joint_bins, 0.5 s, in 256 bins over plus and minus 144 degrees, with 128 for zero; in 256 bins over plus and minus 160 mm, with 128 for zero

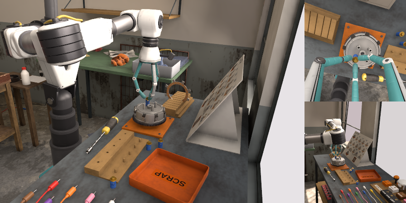R joints 103 27 -84 121 102 -95 -164, 471 7 118, 0 0 -100, -20 -98 0, 18, tips 0 -16 199, 13 7 199, -13 7 199. Torso joints 291. Base. Camera 848 -803 482, -37 84 -40, 91 42 4

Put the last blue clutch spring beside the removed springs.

127 128 127 128 126 129 128 40 128 128 128 128 128 128 128 128 128 128 128 128 128
